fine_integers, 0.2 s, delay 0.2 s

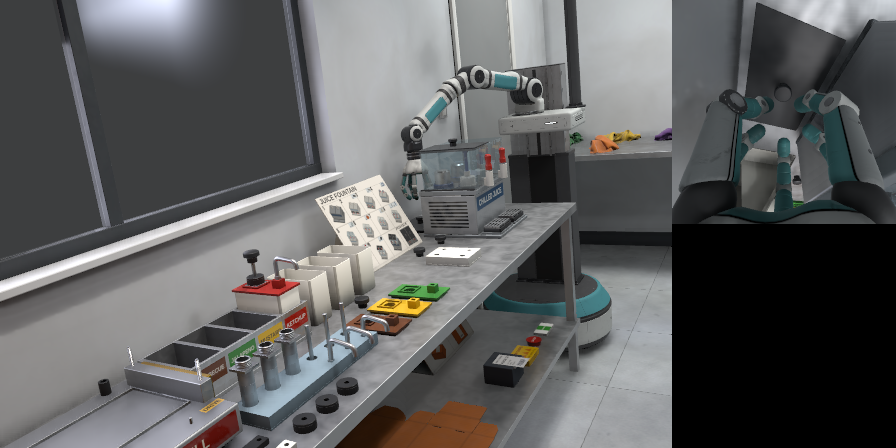R 733 -266 129, 10 4 -99, 58 81 9, 50, tips 0 -33 147, 32 -10 147, 19 27 147, -20 26 147, -32 -10 147. Base. Camera 3010 921 616, -80 -57 -21, -55 82 -14
73280,-26618,12886,9458,29061,1065,4990,0,-3305,14689,3157,-1036,14679,1940,2660,14680,-1953,2645,14694,-3167,-1037,14692,0,0,0

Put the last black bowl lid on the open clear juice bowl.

73369,-26575,10912,9306,28936,1167,4978,0,-3323,14720,3184,-1042,14687,1899,2664,14675,-1965,2648,14689,-3175,-1041,14688,0,-8,0
